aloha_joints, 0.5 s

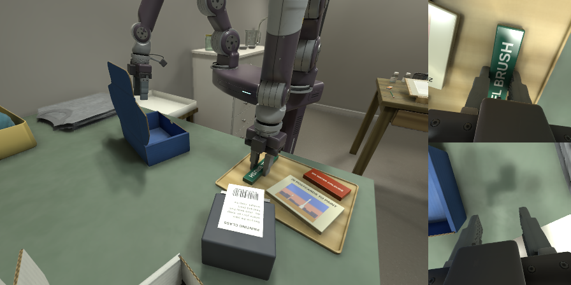R joints 7 26 9 115 3 20 -15, 450 -229 118, 17 0 -99, 9 -100 1, 55. L joints 25 31 20 132 0 -3 -10, 284 294 17, 0 0 -100, 26 -96 0, 29. Torso joints 661. Base. Camera 664 596 379, -50 -70 -52, -82 57 2
[0.442, 0.547, 0.344, 2.308, 0.007, -0.055, -0.182, 0.31, 0.115, 0.458, 0.152, 2.012, 0.058, 0.351, -0.255, 0.59, 0.661, 0.000, 0.000, 0.000]

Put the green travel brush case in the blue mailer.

[0.440, 0.321, 0.371, 2.322, -0.004, 0.131, -0.169, 0.29, 0.114, 0.491, 0.083, 2.049, 0.056, 0.350, -0.253, 0.59, 0.659, 0.000, 0.000, 0.000]
